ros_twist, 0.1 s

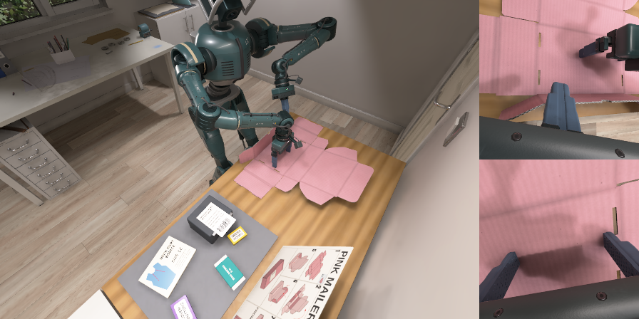R 507 -71 835, 9 2 -100, 17 -98 0, 110. L 389 72 948, 52 -21 -83, -4 -98 22, 0. Base. Camera 902 -661 1621, -50 42 -76, 66 75 -1

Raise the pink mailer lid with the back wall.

right_twist: {linear: {x: 0.000, y: 0.000, z: 0.000}, angular: {x: 0.00, y: 0.00, z: 0.00}}
right_gripper: {position: 0.110}
left_twist: {linear: {x: 0.104, y: 0.107, z: 0.003}, angular: {x: -0.67, y: -0.04, z: 0.11}}
left_gripper: {position: 0.033}
cmd_vel: {linear: {x: 0.000, y: 0.000}, angular: {z: 0.00}}
